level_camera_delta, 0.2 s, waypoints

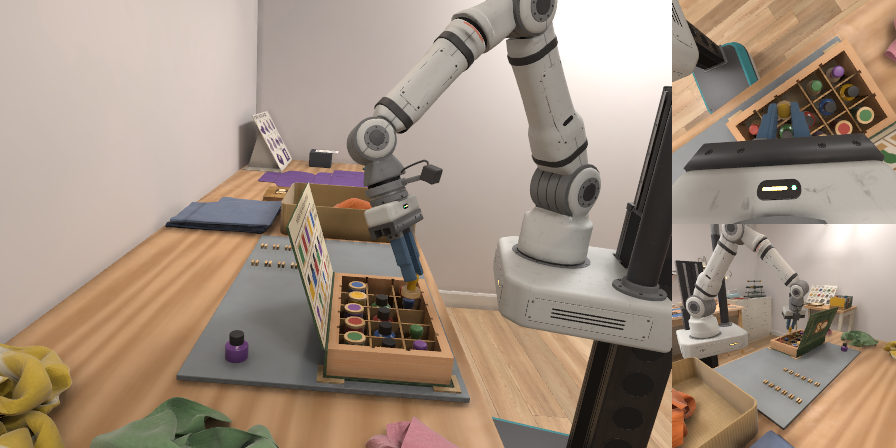R 146 286 712, 37 90 -22, -53 1 -85, 18. Camera 402, 2 29 96, 100 -7 0

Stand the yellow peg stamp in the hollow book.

R504507478499500500482
